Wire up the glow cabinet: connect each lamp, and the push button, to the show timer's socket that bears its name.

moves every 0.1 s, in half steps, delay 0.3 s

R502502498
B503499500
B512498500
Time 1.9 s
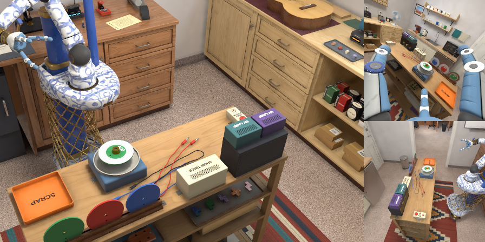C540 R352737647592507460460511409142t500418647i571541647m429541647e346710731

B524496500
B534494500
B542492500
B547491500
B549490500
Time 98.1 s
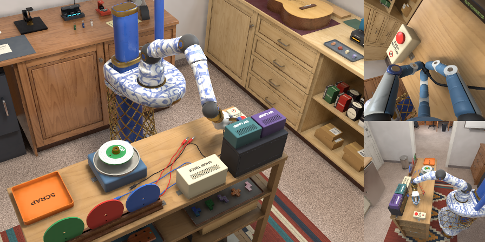C540 R569829634543577547448564443008t500487645i510505645m490505645e520737664

Rt500517490i472487479m527487480
R502502496500502500500i472487478m528487479
R502498498500504500500t500518489i471487477m529487478
R500490502502506500500t500519489i470486476m530486477
R498474512504518500500t500519488i469486475m531486476
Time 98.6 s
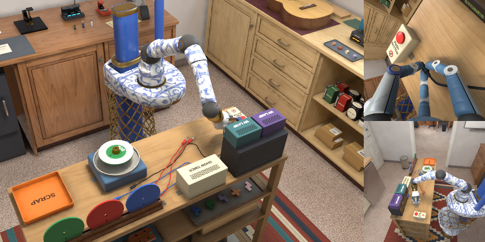C540 R569829634543577547448564443007t500488645i510505645m490505645e520737664

R496456520508534500500t500520488i468486474m531486475
R500446528512546500500t500520487i468485472m532485473
R506444530514554500500t500521487i467485472m533485473
R512446528516558498500t500521486i466484470m534484471
R516448528516558496500
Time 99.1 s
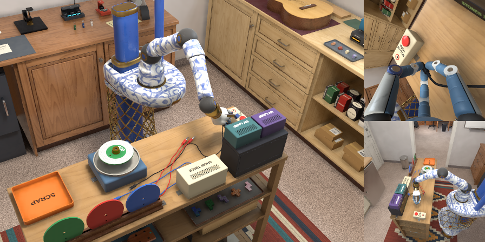C540 R569823637549576543441565453007t500489644i510505645m490506645e517730668

R522450526514558494500t500522485i465484468m535484469
R530454524514560494500i464483467m536483468
R534458521512560492500t500523485i463483466m537483467
R538462517512558490500
R542466511510558490500i463483465m537482466
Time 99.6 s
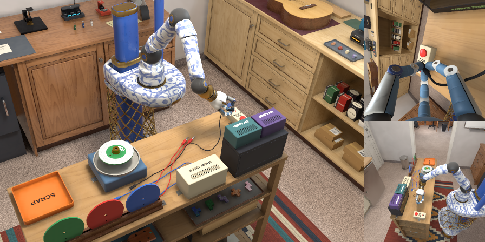C540 R572808645568570522429570497006t500489644i509505645m490506645e508713684

R546472507510560488500
R548476503508560486500
R550480497506560486500
R550488489504558488500e507492564
R550496481504556488500t500522486i463483464m537483465e535502577
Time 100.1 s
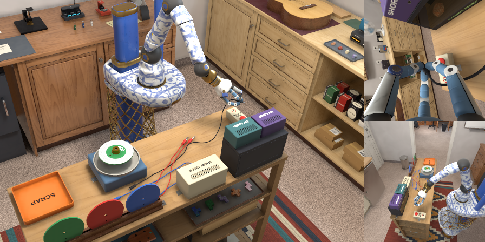C540 R583797648577562485449574544006t500490644i509506645m490506645e500704701

R550500471500554488500e553512581
R549504461498550488500
R547508459496538490500
R543508461496524492500
R531508466496512496500
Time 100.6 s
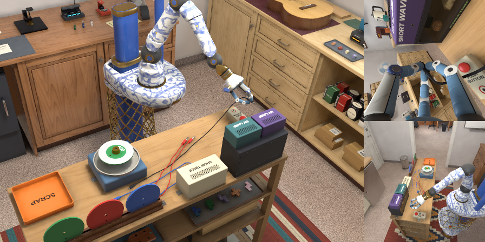C540 R594795645568556453482575564006t500489644i509506645m490506645e510707711

R518506476496506498500t500521486i462483463m538483464
hold
R504502494
hold
Rt500520488i462483464
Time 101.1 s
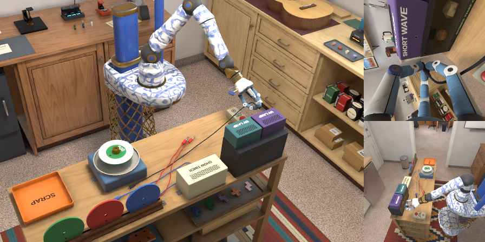C540 R601797637559552439500576565006t500489644i509506645m490506645e525715718

hold
hold
R500504490
R494506482500502500500i462483463
R485508468
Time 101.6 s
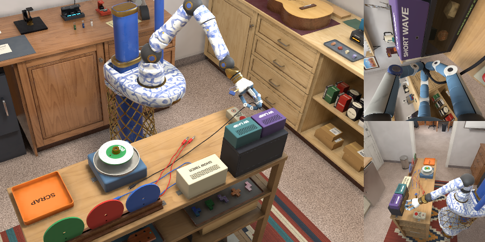C540 R601797636560552439500577564006t500489644i509506645m490506645e525715719

R477510458498502500500
R479510452
R487510456498500498500
R496506470
R502504484
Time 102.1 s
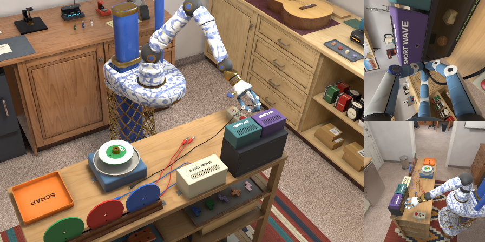C540 R597798630559551437501577564006t500489644i509506645m490506645e524715713

R504502492t500519488i461484463
hold
hold
hold
hold
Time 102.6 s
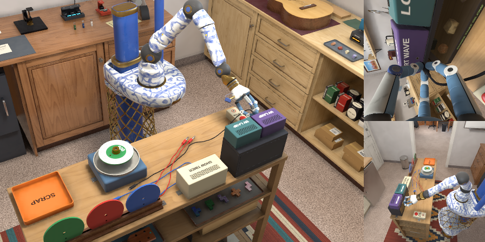C540 R596799625559550437502577563006t500489644i509506645m490506645e525715710

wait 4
R506502490498500500500t500518489i461484462m539484464
R510504484496502500500
R510504484
R508502488
R506502490
R506504490
R506504490
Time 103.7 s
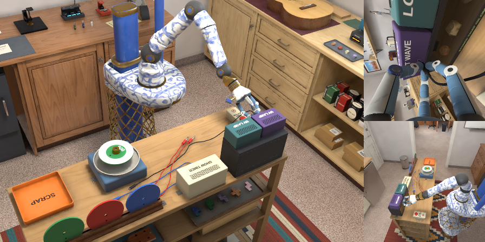C540 R597799623559549436502579562006t500489644i509506645m490506645e527717709

R506502492
R506502492t500517490i461485463
hold
R504502492
hold
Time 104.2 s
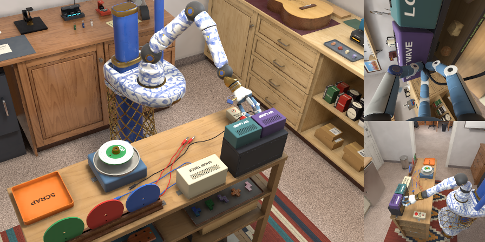C540 R598799622559549436502579562006t500489644i509506645m491507645e527718708

Ri461485462m539483462
hold
Ri461485464m538483464
R504504492
R506504490
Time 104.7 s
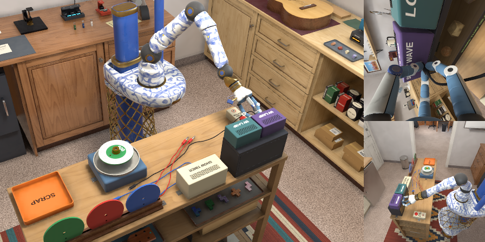C540 R598799621559549436502578562006t500489644i509506645m491507645e527718708

R508504488
R508504488
hold
Rt500516491i461485463m537483465
hold
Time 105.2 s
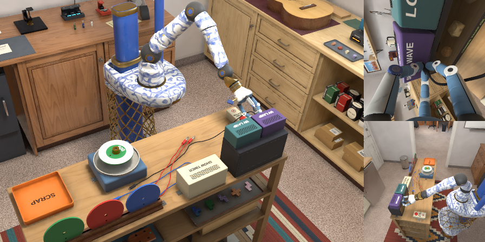C540 R599799621559549436502578562006t500489644i509506645m491507644e527718708

hold
R506504488
R508504486
R508504486i461484461
R508504486
Ri461484462
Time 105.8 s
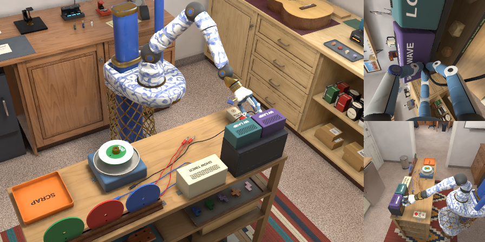C540 R599799621559549436502579562006t500489644i508507645m491507644e527718708

Ri462484464m537483466
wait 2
R506506490t500508496i478490484m522490485
R504506494t500499500i499500500m501500500
Ri500501500m499500500
Rt500499500i500501500
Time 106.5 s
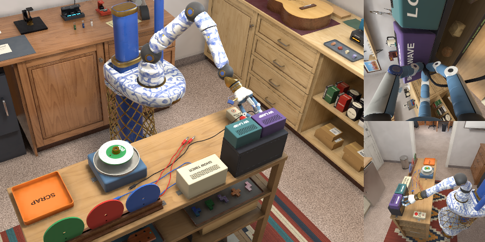C540 R599798621559549436502579562006t500490644i508508645m491508644e527718707

R504504494t500498500i500500499m500500499
Rt500497500i501500499m499500499
Rt500491501i507502500m494502500
Rt500490502i510503501m492502501
Rt500494502i508502501m493502502
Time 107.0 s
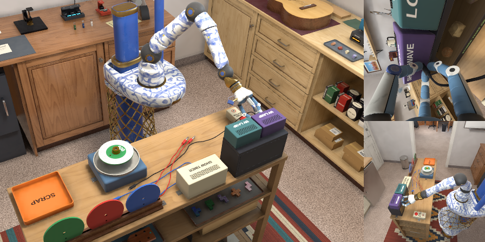C540 R599799620559549436502579562012t500487644i510510645m488509645e527718708

R502502496t500495502
R500502500500498500500t500495503i501500501m499500501
R496500506500496500500t500494503
R494500510502496502500t500494502
R494502510502496502500t500498501
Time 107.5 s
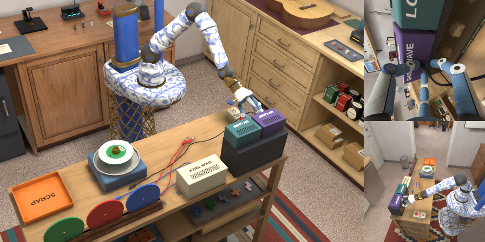C540 R599799621559549436502579562027t500481645i520512646m481512646e527718708

R494502510502496502500t500501499
R494500510502496502500t500502499
Rt500502499
hold
R502504496
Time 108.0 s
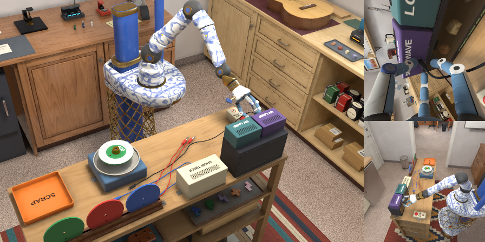C540 R596798624561550439499578563030t500476647i520512647m481511647e523715708

hold
hold
hold
hold
hold
hold
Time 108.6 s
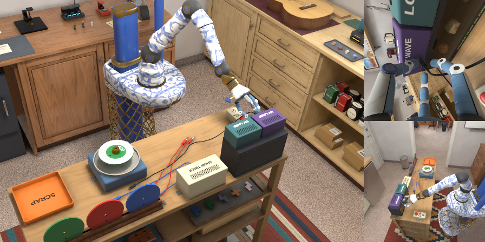C540 R596798625561551439499578563030t500477647i520512647m481511647e523714708

R500500496
R498498494
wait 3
Rt500504500i490494500m510494500
hold
Ri489493498m511494498
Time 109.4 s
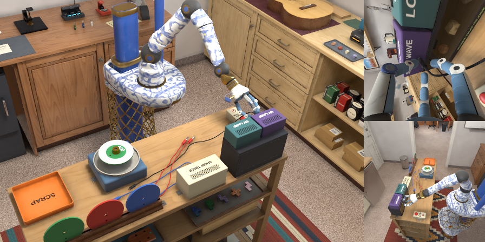C540 R595798625561551439499578563030t500477647i520512647m481511647e522714708

Ri490494497m509495497
Ri493495497m508495497
Ri488493494m512493494
Ri484492492m515493493
Ri483494490m517494491
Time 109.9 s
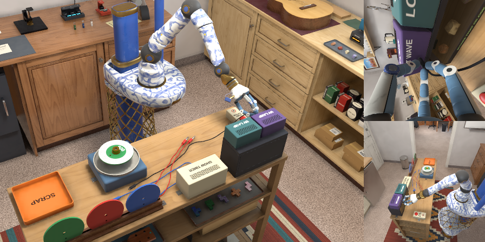C540 R595798625561551439499578563011t500481647i509505647m491505646e522714708

Ri480495488m519496489
Ri479498488m521498488
Ri478499488m522499488
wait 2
R506504494
R508506494
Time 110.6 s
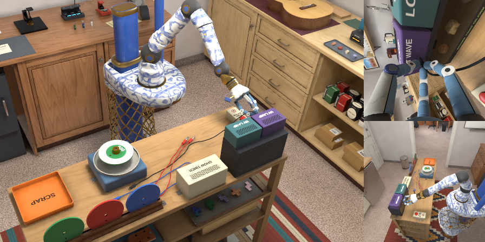C540 R595798625561551439499578563008t500481647i508502646m492502646e522714708

R508506494
R508506490
R508506488
R508504488
hold
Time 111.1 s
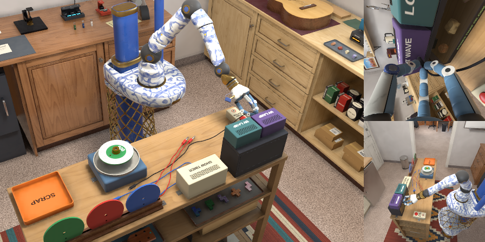C540 R596798625561551439499578563008t500481647i508503646m492503646e523714708

hold
R506504492498502498500
R506504494496502498500
R506506494492504496500
R506506494486506492500
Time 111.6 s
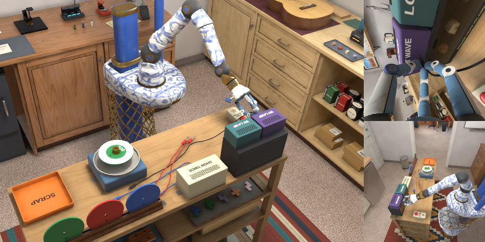C540 R596798625561551439499578563009t500481647i509504647m492504646e523715708

R506506496480508488500
R506506496478510488500e525518556
R504508496476512486500
R504506496476512486500
R506506496476510486500
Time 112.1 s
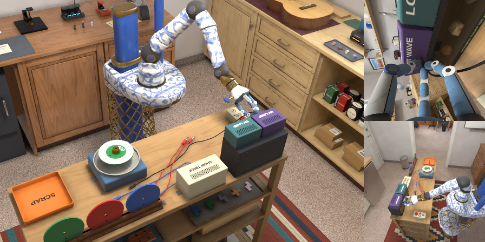C540 R596798625561540431507584554009t500481647i509504647m492504646e529718714

R506506496478510488500
R506506494482508490500
R506506494484508492500
R506504494490506494500
R506504494494502496500
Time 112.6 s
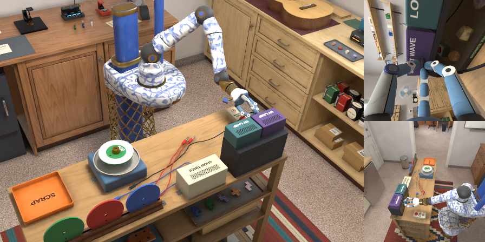C540 R596799625557518420522591535009t500481647i509504647m492504646e541731725

hold
hold
hold
R504504496t500501500i508506500m491506500
R502506498i509506500m489507500
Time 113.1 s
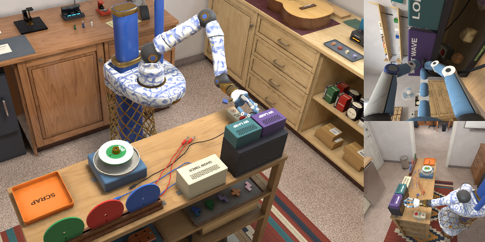C540 R596799625555512418525592530009t500481647i509504647m492504646e543735727

Rt500501500i510506500m489507500
R500506502i505503501m495502501
Ri500500501m500499500
Ri498499500m502498500
Rm502499500
hold
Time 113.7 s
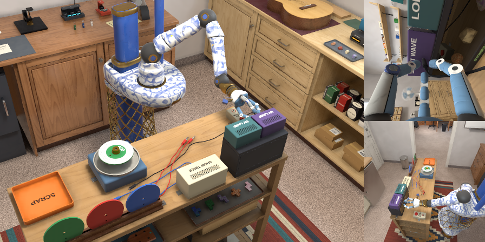C540 R596799626555512418525592530023t500482647i517510646m482511646e544735727

hold
Rt500505500i496497500m504498500
hold
Rt500505500i496497500m504498500
Rt500505500i495498500m504498500
Rt500505500i495498500m504498500
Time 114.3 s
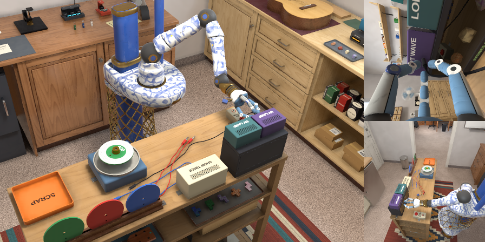C540 R595799626555512418525592530014t500486647i514507647m486508647e544735728

Rt500505500i495498500m504497500
Rt500505500i495497500m505497500
Rt500505500i500500499m500500499
Ri500500499
R504504496t500513492i481490488m518490489
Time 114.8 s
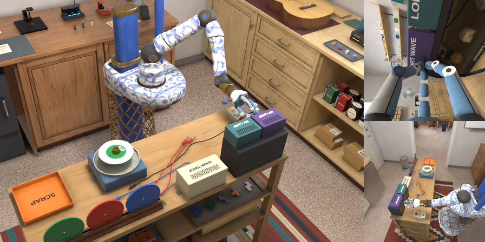C540 R595799626555512418525592530004t500492647i509505648m490505647e544735728

Rt500523483i468481474m532482475
Rt500530475i461477461m539478462
Rt500528477m537481463
hold
hold
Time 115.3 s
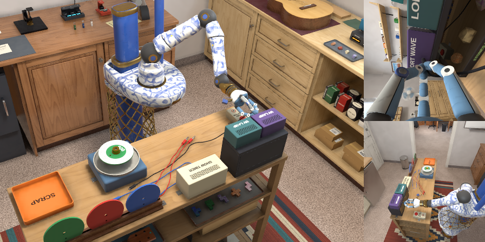C540 R596799626555512418525592530000t500498645i508501646m493502646e544735728

Rt500525479m536481464
Rt500521484i466484470m532483472
Rt500516490i471488479m526486480
Rt500510494i478491486m520490487
Rt500507496i482494490m516493490
Rt500507496i483494490m515493490
Rt500505497i485495492m514494492
Rt500496500i494500496m505499496
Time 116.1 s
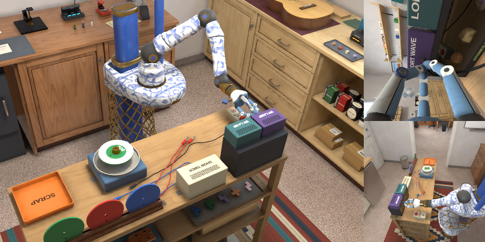C540 R595799626555512418525592530000t500498645i509501647m492503647e544735728

Rt500487502i504506499m496505499
Rt500484502i507508500m491507501
Ri506507500
hold
hold
Rm499501500
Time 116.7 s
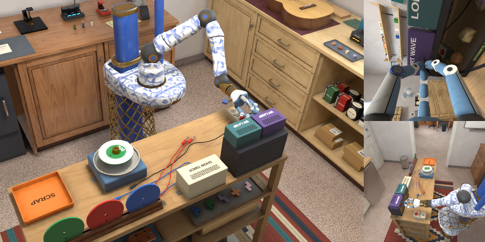C540 R596799626555512418525592530015t500484647i514507647m487507646e544735728

Ri500501500
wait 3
R504504498496502498500
R504508498492506494500
R504508500490506494500
hold
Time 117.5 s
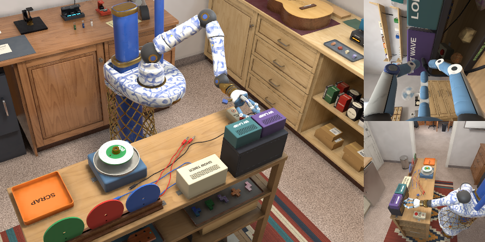C540 R595799626555511417525592530022t500481647i516509646m483509647e544736728

R502504498
hold
hold
hold
R502506498
